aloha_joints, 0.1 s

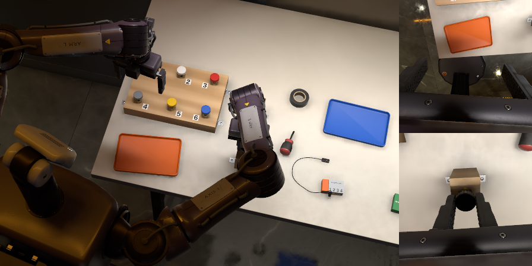R joints 100 37 -125 73 -64 15 -64, 572 -298 908, 0 0 -100, 19 -98 0, 29. L joints 131 3 -117 77 -77 45 159, 513 2 1172, 0 0 -100, 0 -100 0, 110. Torso joints 774. Camera -323 -490 2667, 44 17 -88, 39 -92 2
[2.291, 0.054, -2.042, 1.347, -1.348, 0.788, 2.778, 1.00, 1.745, 0.648, -2.180, 1.275, -1.120, 0.270, -1.118, 0.26, 0.774]

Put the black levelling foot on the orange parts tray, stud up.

[2.285, 0.059, -2.040, 1.355, -1.343, 0.779, 2.785, 1.00, 1.737, 0.649, -2.170, 1.272, -1.125, 0.264, -1.584, 0.00, 0.777]
